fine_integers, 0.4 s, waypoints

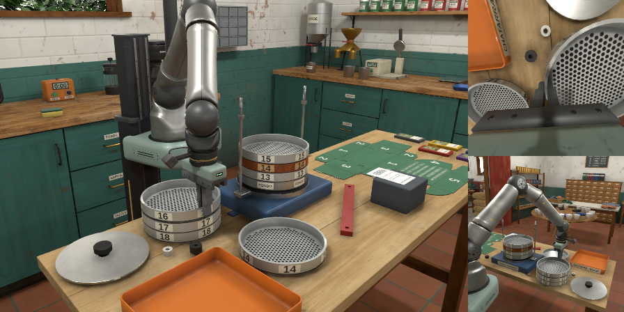R 454 -353 82, 0 0 -100, -97 25 0, 5. Base. Camera 961 -1010 512, -51 79 -34, 84 54 0
45417,-35275,8238,-19197,24842,-33,504,0,0,0

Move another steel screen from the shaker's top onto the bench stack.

45292,-35249,7838,-19235,24904,110,3,1,-16,-1
